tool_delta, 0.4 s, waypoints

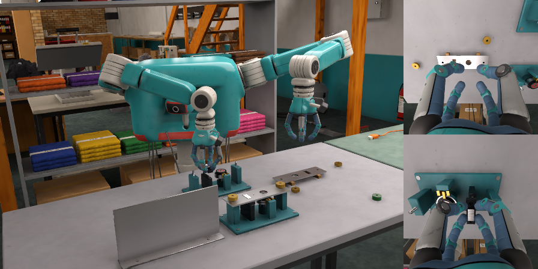R -3 435 1150, 0 100 1, -95 0 32, 20, tips 0 -16 123, 18 0 123, 0 18 123, -16 0 123. L 296 357 1177, 0 100 1, -32 1 -95, 33, tips 0 23 123, 23 0 123, 0 -24 123, -23 0 123. Camera 522, -1 28 96, 100 5 0

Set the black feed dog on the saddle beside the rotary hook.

R500500504501500499485t500512494i482500491m502484492r514499493 L500500500500500500501i500500500m500500500r500500500
